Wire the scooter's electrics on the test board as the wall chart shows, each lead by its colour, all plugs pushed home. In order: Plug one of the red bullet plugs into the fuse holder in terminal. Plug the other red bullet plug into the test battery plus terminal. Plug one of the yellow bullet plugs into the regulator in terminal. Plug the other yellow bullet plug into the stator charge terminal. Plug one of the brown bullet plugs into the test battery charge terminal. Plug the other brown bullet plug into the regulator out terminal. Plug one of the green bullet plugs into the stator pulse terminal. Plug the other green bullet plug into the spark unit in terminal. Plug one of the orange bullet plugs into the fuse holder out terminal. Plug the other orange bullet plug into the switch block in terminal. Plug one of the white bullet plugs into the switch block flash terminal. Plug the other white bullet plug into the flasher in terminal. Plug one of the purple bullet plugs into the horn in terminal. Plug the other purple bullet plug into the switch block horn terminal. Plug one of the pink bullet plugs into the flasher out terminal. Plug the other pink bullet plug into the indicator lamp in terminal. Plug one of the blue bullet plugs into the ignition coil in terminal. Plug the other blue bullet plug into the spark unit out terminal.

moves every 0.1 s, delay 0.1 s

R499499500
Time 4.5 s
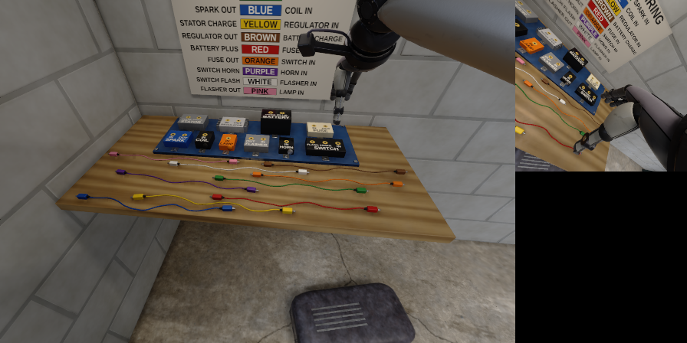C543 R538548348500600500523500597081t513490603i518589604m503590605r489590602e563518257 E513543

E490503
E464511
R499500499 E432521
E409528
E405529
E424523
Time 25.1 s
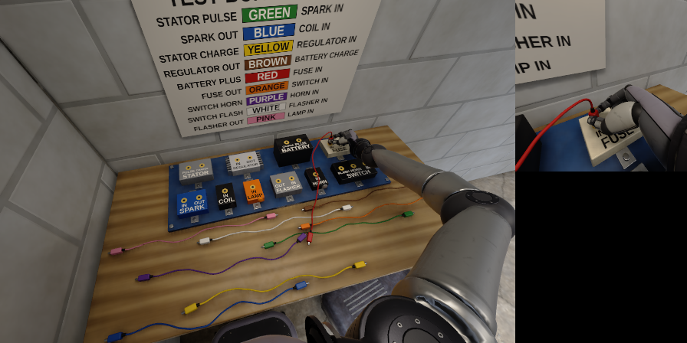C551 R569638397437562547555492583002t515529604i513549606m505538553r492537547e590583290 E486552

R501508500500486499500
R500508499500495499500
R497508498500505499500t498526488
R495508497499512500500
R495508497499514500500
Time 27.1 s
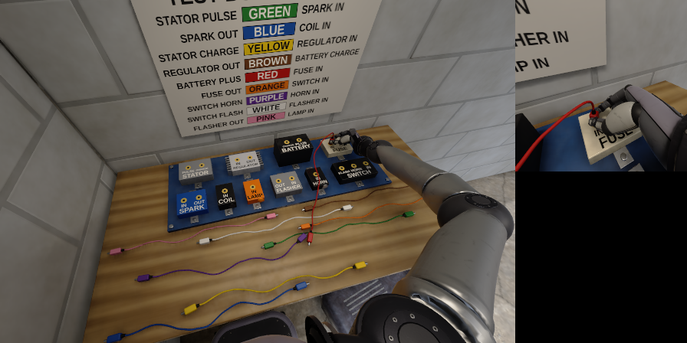C551 R569638397434563541552499586002t512529604i513549606m505538553r492537547e590584289 E486552

hold
hold
hold
Rt500518493i503481492
Rt500504499i501495499
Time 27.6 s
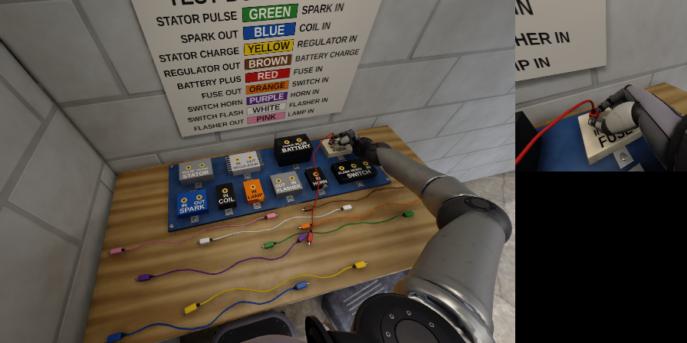C551 R570638397434562543552496585002t513529604i514549606m505538553r492537547e590585289 E486552

Rt499499500i499501500
Rt498498500i497502500
Rt498497499i499503499
Rt499495500i498505499m500500501r500500501
Rt500493500i499507499m500498503r500499504
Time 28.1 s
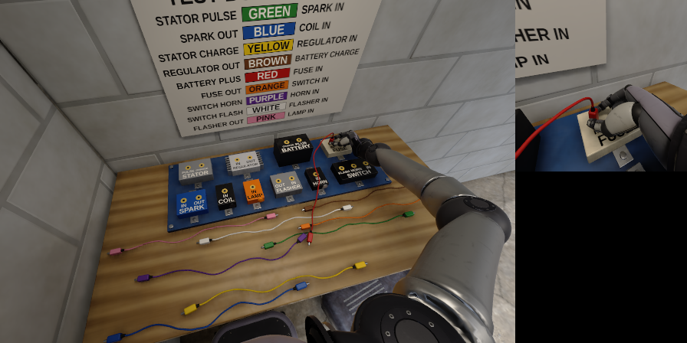C551 R570639396435563542552497586007t513525604i514552606m505538553r492537547e590585289 E486552

Rt500496500m500497505r500498505
Rm500500504r500498506
Rm500500505
R499498500499500500500m500501505r500499503
R499496500498500501500
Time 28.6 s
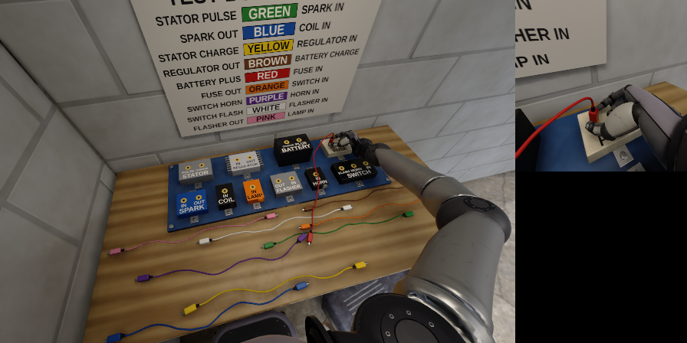C551 R569639396435563542552497586014t513521604i513559605m505536560r492534554e590585289 E486552

R502492496497500502500i500499500
R507488483
R513485467498500501500
R517482449499500500500
R518481437499499500500
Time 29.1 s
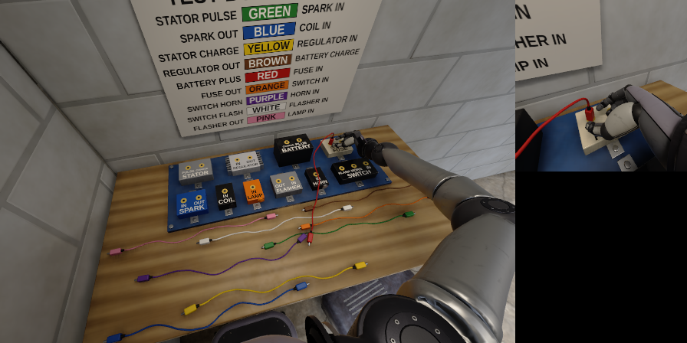C551 R572636391434563540552500586014t513520604i513558605m505537562r492534555e593581286 E486552

R514482429499494500500
R509483426499488500500
R502484429499479499500
R496485434499473499500
R490487441500468498500
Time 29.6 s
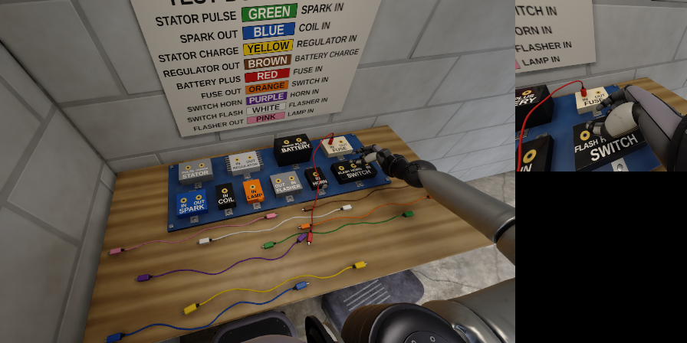C551 R578630365430565531541501591014t513520604i513558605m505537562r492534555e604577263 E486552

R486490447500465498500
R483492453500464498500
R481494457500463498500
R479496462501463498500
R477498466501463498500
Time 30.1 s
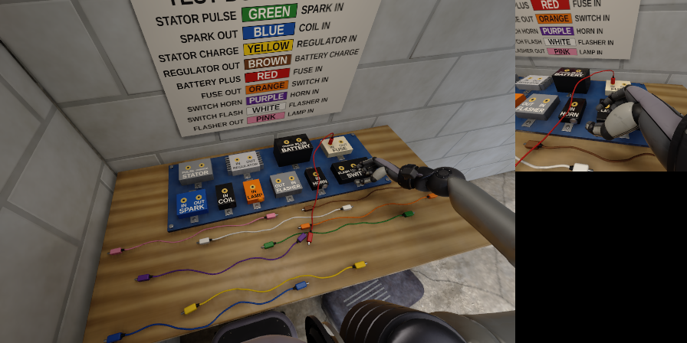C551 R572627345426567498498501600014t513520604i513558605m505537562r492534555e606580251 E486552

R475501469501463497500
R472502472501463497500
R471504474501463497500
R470505476502464498500
R469507478502464498500
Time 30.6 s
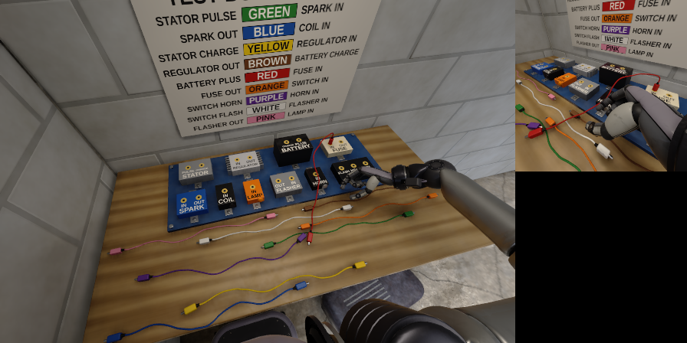C551 R563628332438570465451500587014t513520604i513558605m505537562r492534555e605580256 E486552

R467508480502464498500
R466511482502464498500
R465513483502464498500
R464516485502464498500
R464518487502466499500
